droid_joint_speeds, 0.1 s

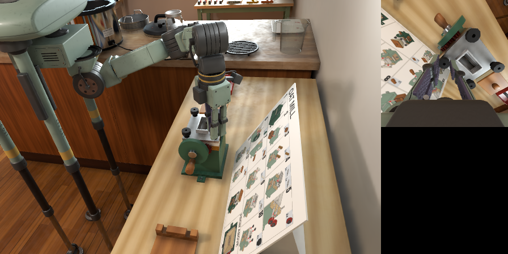R joints -10 108 75 78 -105 -108 71, 698 -290 172, 0 0 -100, -59 81 0, 23. Torso joints 618. Base. Camera 750 -909 645, -15 79 -60, 99 12 -9

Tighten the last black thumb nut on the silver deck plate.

[0.05, -0.18, -0.21, 0.00, 0.21, -0.17, 2.08, 0.88, 0.004, 0.000, 0.000, 0.00]
